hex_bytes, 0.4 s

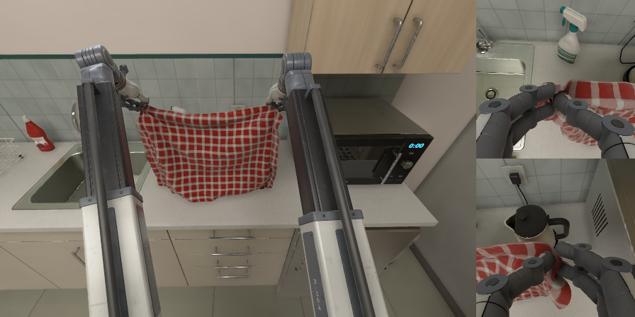R 149 344 727, 0 76 65, 100 -1 0, 0, tips 0 -8 144, 12 8 146, -12 6 145. L -363 339 719, -1 79 61, 100 0 1, 0, tips 0 7 144, 12 -8 145, -12 -8 146. Camera 763, 0 63 77, 100 0 0

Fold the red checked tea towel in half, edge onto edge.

AD3805683806A12806FFF800800800800800800800800800ABE8006567FB9A57FCFF3800800800800800800800800800
